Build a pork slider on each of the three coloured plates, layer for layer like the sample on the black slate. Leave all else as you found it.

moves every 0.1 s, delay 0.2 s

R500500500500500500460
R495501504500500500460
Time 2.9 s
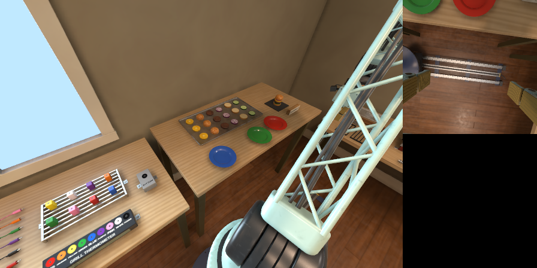C544 R671654419500600500582500557176e610493354

R488502509500500500460
R477505517500500500460
R466507524500500500460
R459509530500500500460
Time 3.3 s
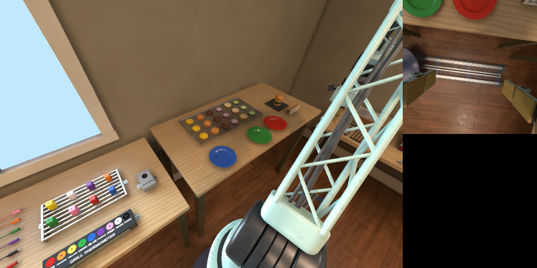C544 R666655423500600500582500557143e607493357

R456509532500500500460
R455509532500500500460
R455509532500500500471
R455509533
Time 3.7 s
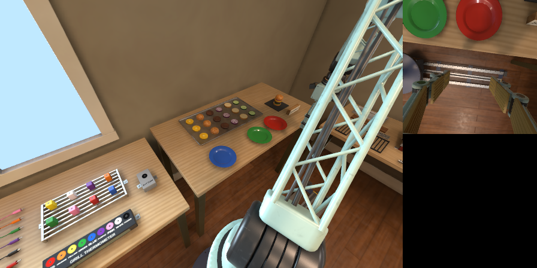C544 R648659436501600499582500557086e598494366

R456509533501500501500
R456508532
R456508532
R456509532
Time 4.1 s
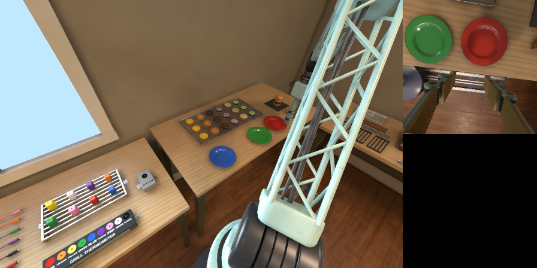C544 R630663450501600499583500556071e588497375

R456510533
R456509532
R456509532
R455509532
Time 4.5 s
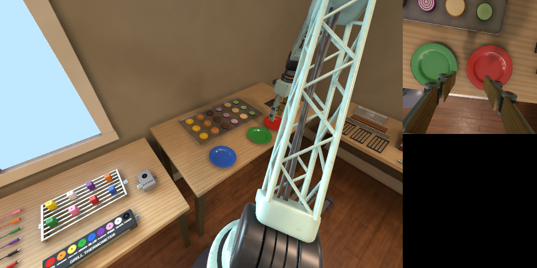C544 R612666463501600499583500556071e578501384

R455509533
R456508533
R456510532
R459509530
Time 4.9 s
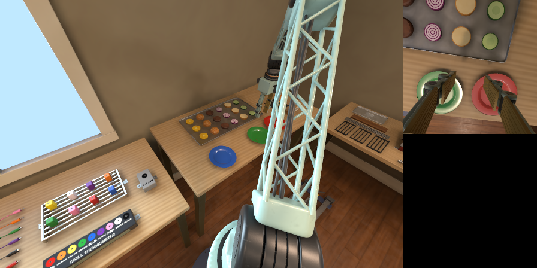C544 R593670477501600499583500556071e567507393

R463508527
R472506521
R481504514
R490502508
